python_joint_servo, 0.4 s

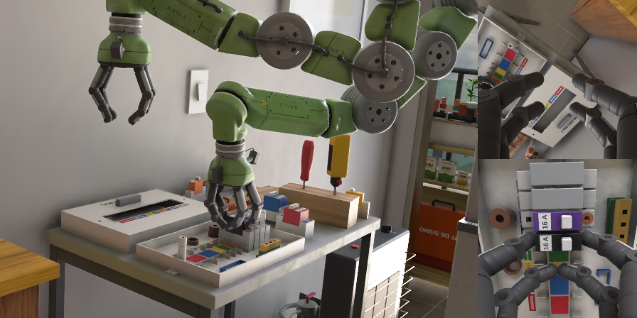R joints -55 32 2 63 129 129 8, 380 193 903, 0 -14 -99, -100 0 0, 43, tips 19 -28 146, 18 31 146, -18 7 141, -18 -7 141. L joints 26 0 90 23 116 152 -56, 496 404 1127, -1 0 -100, 83 56 -1, 29, tips 18 23 146, 18 -22 146, -18 -22 146, -18 22 146. Torso joints 833. Base. Camera -368 1241 1313, 57 -80 -21, -80 -59 8
right.servo_j([-0.959, 0.552, 0.032, 1.097, 2.246, 2.258, 0.133])
right.gripper.move(0.043)
right.move_thumb(0.019, -0.028, 0.146)
right.move_index(0.018, 0.031, 0.146)
right.move_middle(-0.018, 0.007, 0.141)
right.move_ring(-0.018, -0.007, 0.141)
left.servo_j([0.458, 0.004, 1.579, 0.409, 2.032, 2.654, -0.969])
left.gripper.move(0.029)
left.move_thumb(0.018, 0.023, 0.146)
left.move_index(0.018, -0.022, 0.146)
left.move_middle(-0.018, -0.022, 0.146)
left.move_ring(-0.018, 0.022, 0.146)
torso.move(0.833)
base.move(0.000, 0.000, 0.000)

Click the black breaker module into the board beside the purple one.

right.servo_j([-0.958, 0.548, 0.032, 1.103, 2.251, 2.254, 0.135])
right.gripper.move(0.067)
right.move_thumb(0.019, -0.042, 0.146)
right.move_index(0.018, 0.040, 0.146)
right.move_middle(-0.018, 0.034, 0.146)
right.move_ring(-0.018, -0.034, 0.145)
left.servo_j([0.458, 0.003, 1.578, 0.410, 2.033, 2.652, -0.968])
left.move_ring(-0.018, 0.023, 0.146)
